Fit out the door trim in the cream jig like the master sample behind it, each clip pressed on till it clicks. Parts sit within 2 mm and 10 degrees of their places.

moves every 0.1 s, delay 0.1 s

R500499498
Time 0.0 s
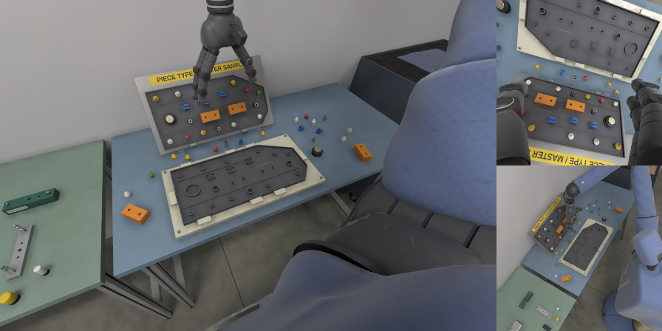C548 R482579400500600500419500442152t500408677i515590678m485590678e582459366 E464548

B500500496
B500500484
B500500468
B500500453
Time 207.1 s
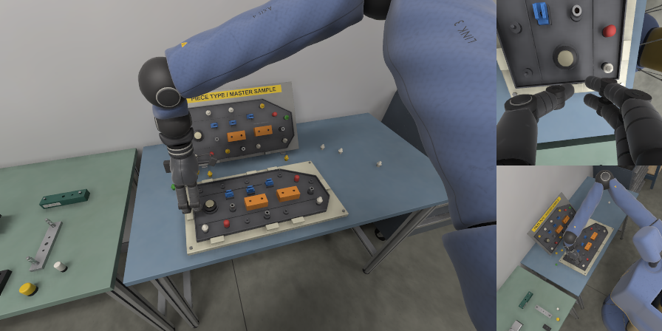C543 R453631354501600491513491401014t500481676i515518678m485518678e554504369 E498543

R466499540501506500500
R467499539501506500500
R469500536501506501500
R473506532501506501500
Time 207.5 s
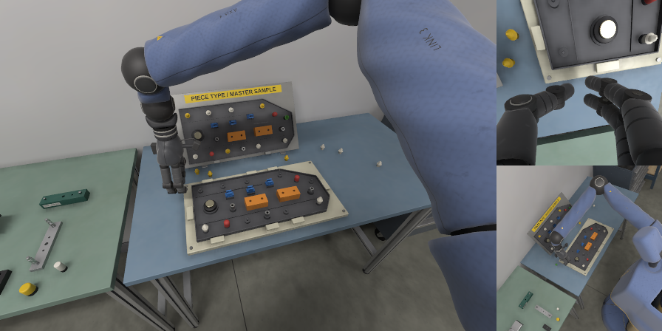C543 R438631373501600491503491400014t500481676i515518678m485518678e539507369 E498543

R478513526501506500500e476513501
R484518517501506500500
R491519509502505500500
R497517503502504501500
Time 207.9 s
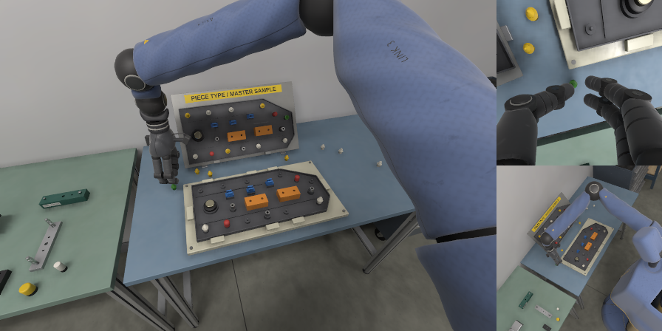C543 R430637383500600491494491401014t500481676i515518678m485518678e532513370 E498543

R499510500501503501500
R500504499
R499501498500501500500
hold
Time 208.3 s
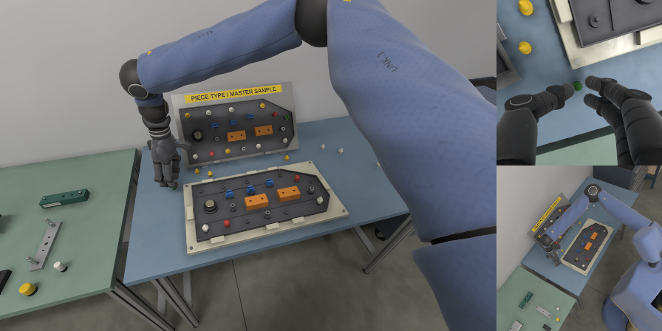C543 R430641383499600492491492401014t500481676i515518678m485518678e532516371 E498543

R499499499
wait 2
R500499499
R501499499
hold
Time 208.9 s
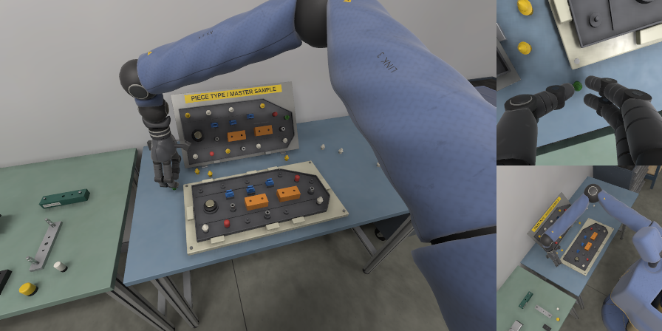C543 R430641383499600492491492401014t500481676i515518678m485518678e532516371 E498543

hold
hold
R498504499
R498508498
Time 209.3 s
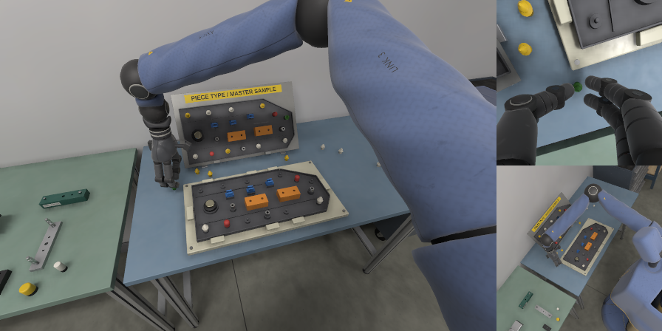C543 R430641383499600492491492401014t500481676i515518678m485518678e532516371 E498543

R498512498
R499512499t500503500i500496500m500496500
R500510499t500504500i500495500
R500506499i500495500m500495500
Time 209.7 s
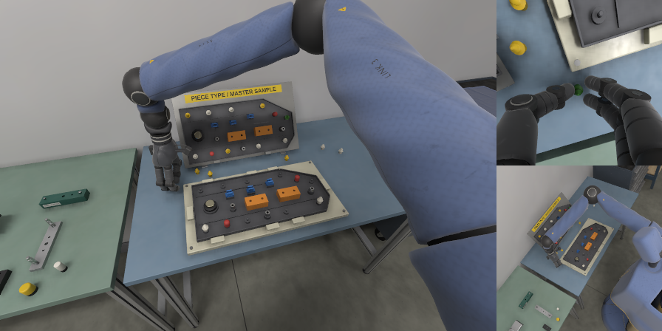C543 R429647383499600492491492401010t500483676i515515678m485516678e531519372 E498543

Rt500504500i500495500m500495500
Rt500504500i500495500m500495500
Rt500499500i500495500m500501500
Rt500501499i500499499m500498499
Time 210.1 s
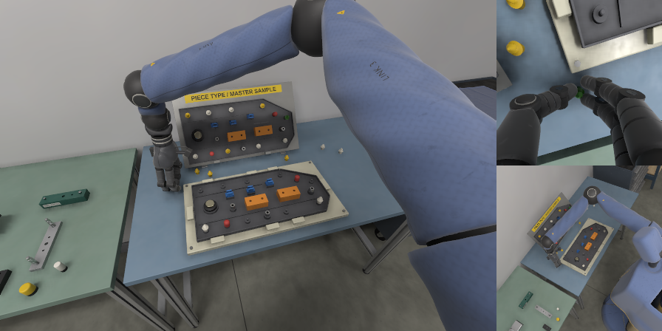C543 R429647383499600492491492401003t500486677i515510678m485513679e531520372 E498543

Rt500504498i500499498m500496498
Ri500499499
R500497499
R500493499
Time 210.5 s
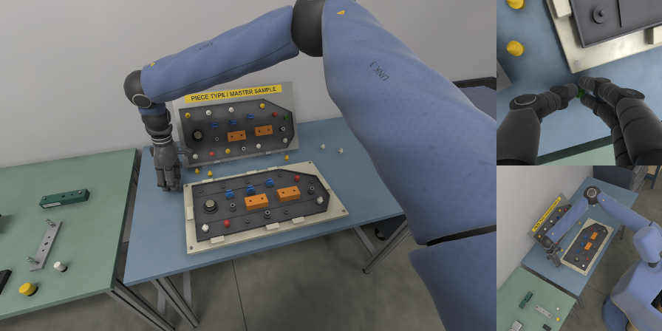C543 R429647383499600492491492401001t500487676i515508677m485513678e531520372 E498543

R499487499m500496499
R499482499
R499482499
R499486499
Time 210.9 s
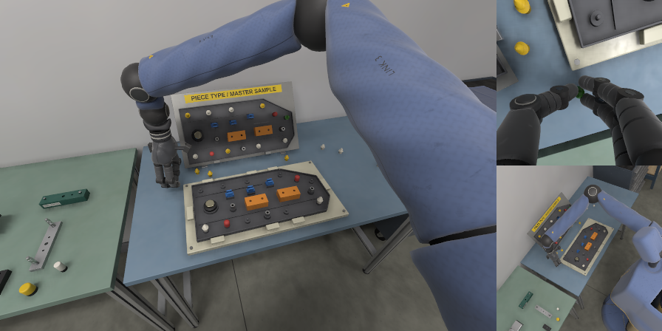C543 R430642383499600492490492401001t500487676i515508677m485512678e532517371 E498543

R499492499m500495498
hold
hold
hold
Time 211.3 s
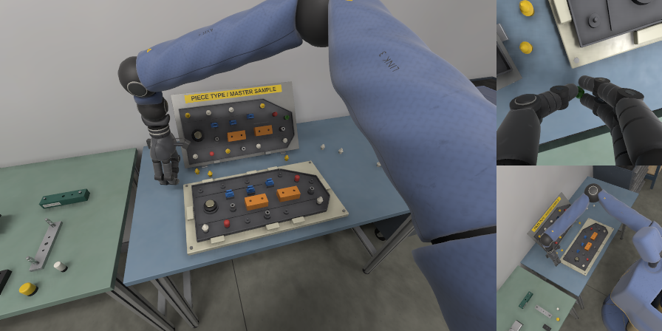C543 R429639383499600492491492401001t500487676i515508677m485512678e532515371 E498543

hold
R500492498
R502485499e502489497
R510476499
R520472499
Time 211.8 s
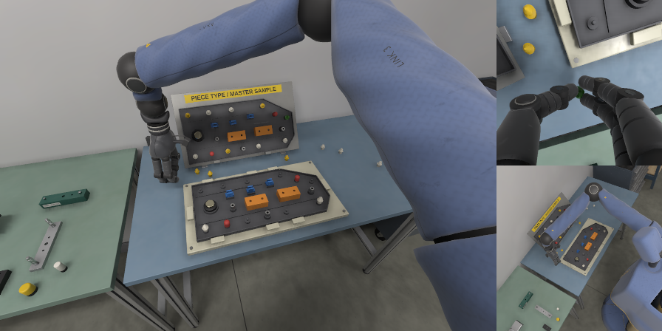C543 R430636383499600492491492401001t500487676i515508677m485512678e533513370 E498543

R532477500
R542488501
R550496501
R554498501e550497500
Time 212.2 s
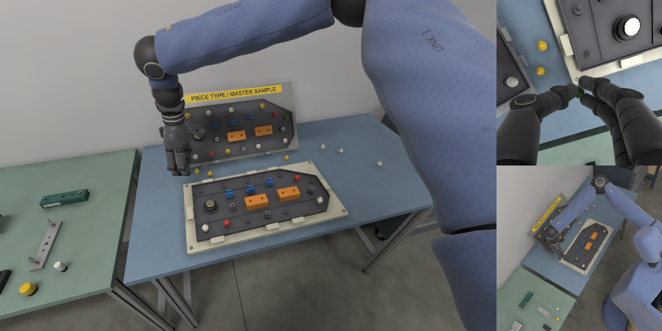C543 R447629384499600492491492401001t500487676i515508677m485512678e551507370 E498543

R556499501e552495497
R555499501e550495495
R555499500
R555498501
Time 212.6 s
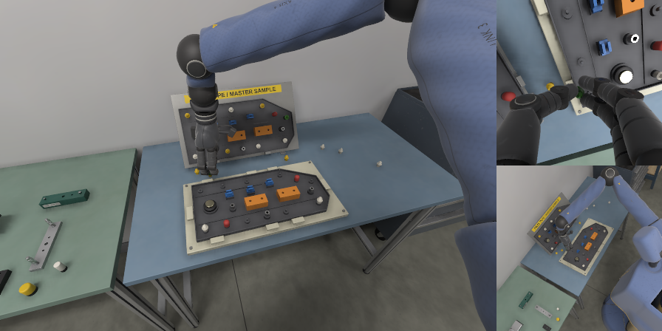C543 R468629385499600492491492401001t500487676i515508677m485512678e568505368 E498543

R555499501
R556500501e550499488
R556500501e549499486
R555499501e548499484
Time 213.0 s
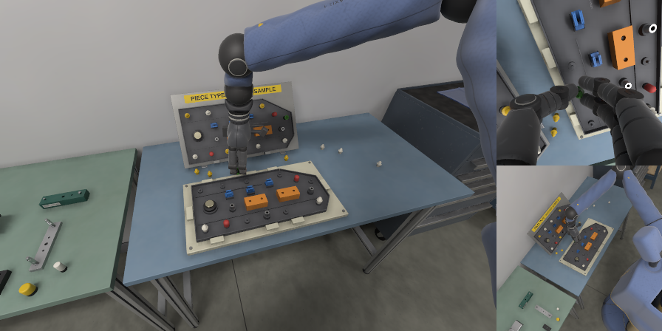C543 R495629386498600492491492401001t500487676i515508677m485512678e594504362 E498543

R555499501e546501483
R555498501e547501481
R555499501499500500500e546502479
R554499500e544503478
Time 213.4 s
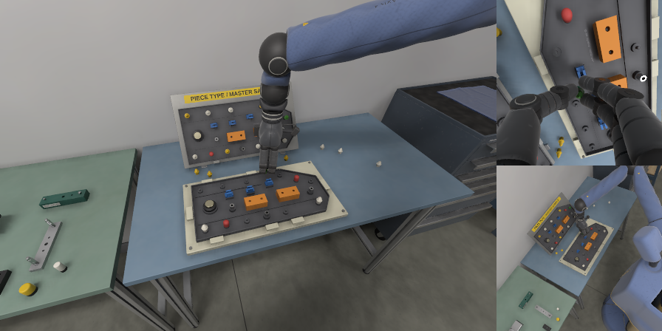C543 R515629386499600492491492401001t500487676i515508677m485512678e609504356 E498543

R555499501e543503476
R554498501e540504476
R551499501e537505477
R546499501e533505478
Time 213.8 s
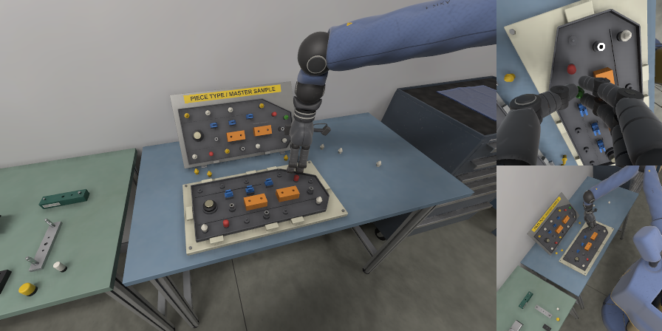C543 R540629387498600491491491401001t500487676i515508677m485512678e632505343 E498543

R539500500e527504481
R530502500
R520509500
R511516500
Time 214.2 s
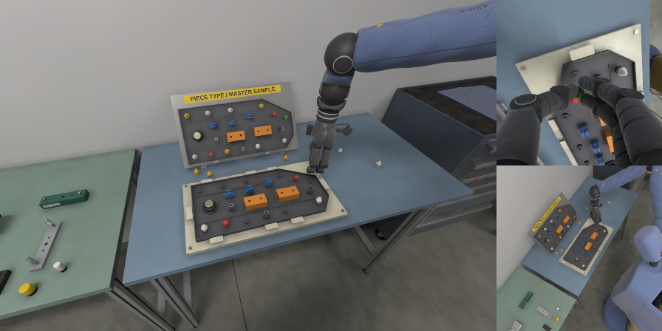C543 R554630388498600491491491401001t500487676i515508677m485512678e640507337 E498543

R504517499
R500513499
R499508499
R499503499
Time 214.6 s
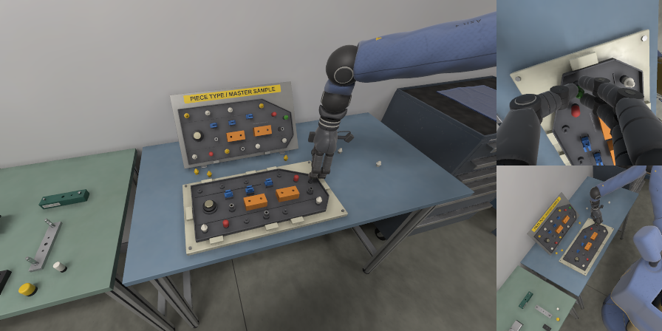C543 R556637388499600491491491401001t500487676i515508677m485512678e641511338 E498543

R499500499
R499500499
hold
hold
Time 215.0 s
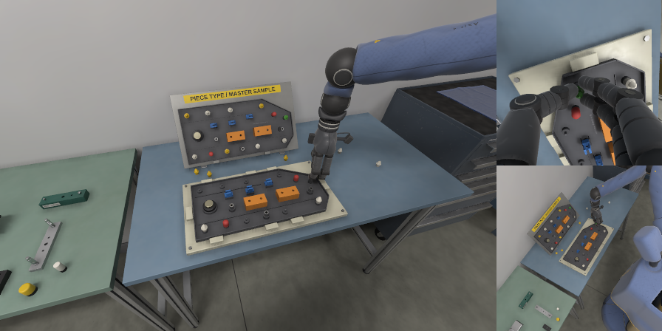C543 R556637388499600491491491401001t500487676i515508677m485512678e641511338 E498543

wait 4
R498498498
hold
hold
hold
